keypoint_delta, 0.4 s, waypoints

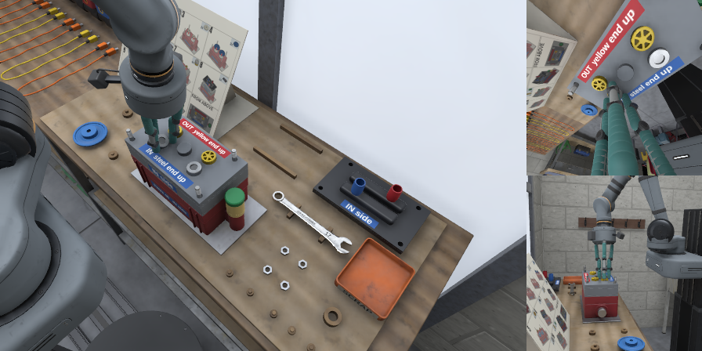R -198 533 477, -18 97 17, 64 24 -73, 30. Base. Camera 1560, 2 81 59, 100 -2 0

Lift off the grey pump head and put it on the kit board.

R501498500502501495496499502 B500500500
